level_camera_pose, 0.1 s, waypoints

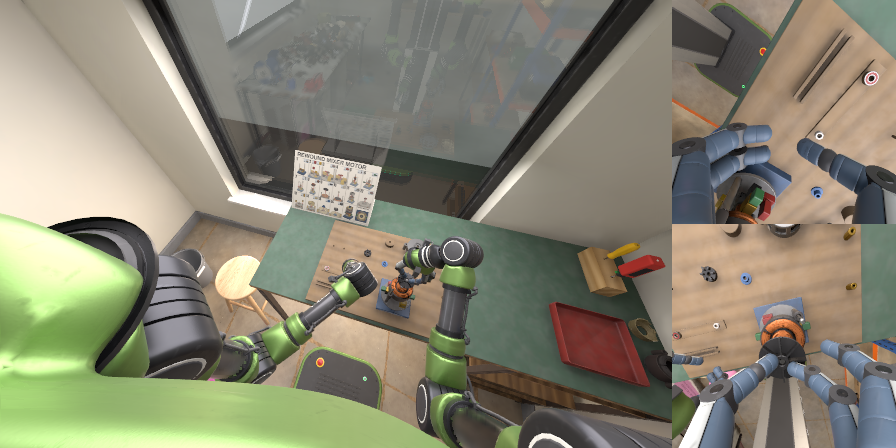R 243 713 281, 1 100 -1, 91 -1 -42, 27, tips 0 -15 146, 12 48 147, -12 10 147. L 57 839 296, 1 100 -3, -22 3 97, 24, tips 0 21 129, 12 -20 130, -12 -20 130. Base. Camera 947, 0 82 57, 100 0 0
R561678320501600499591499458027t500500500i500500500m500500500 L514710324501600497478503597024t500500500i500500500m500500500 B500500500

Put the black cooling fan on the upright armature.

R561685320501600500591499458012t500502500m500495498 L514710324501600498478502597024
